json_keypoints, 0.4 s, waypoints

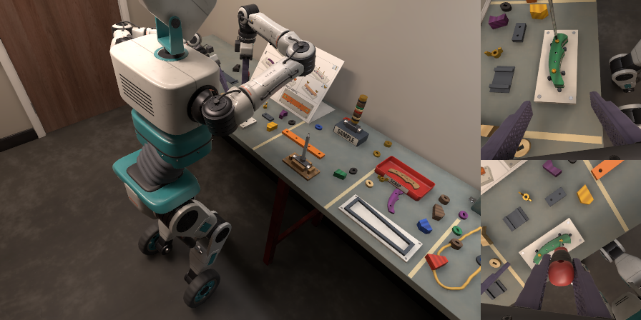R 419 16 208, 0 0 -100, -74 -67 0, 33. L 412 161 70, 6 -57 -82, -99 -10 0, 90. Base. Camera -446 -780 889, 53 49 -70, 71 -71 5
{"right": {"points": [418.3, 16.0, 328.1, 438.0, 33.9, 208.2, 399.0, -1.6, 208.1]}, "left": {"points": [405.0, 229.5, 168.4, 357.1, 155.3, 70.3, 466.6, 166.7, 70.0]}, "base": [0.0, 0.0, 0.000]}

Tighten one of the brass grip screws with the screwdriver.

{"right": {"points": [418.3, 13.9, 328.1, 418.0, 23.3, 208.1, 419.0, 3.3, 208.2]}, "left": {"points": [404.9, 229.5, 168.5, 357.0, 155.3, 70.4, 466.5, 166.6, 70.1]}}
